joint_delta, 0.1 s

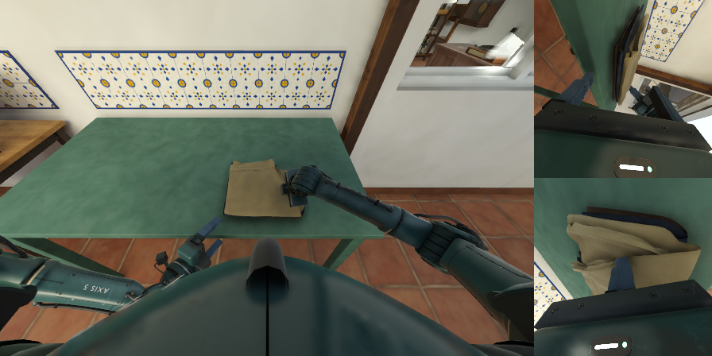R joints 42 27 -65 100 25 -76 -37, 509 -79 861, 50 10 -86, -85 -14 -51, 0. L joints 50 56 -125 117 -69 -64 35, 355 153 855, 86 -46 -23, 20 -12 97, 99. Torso joints 455. Base. Head 0 48. Camera 108 0 1382, 67 0 -74, 0 -100 0

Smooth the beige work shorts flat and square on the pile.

R495499497494495508501500 B500500500
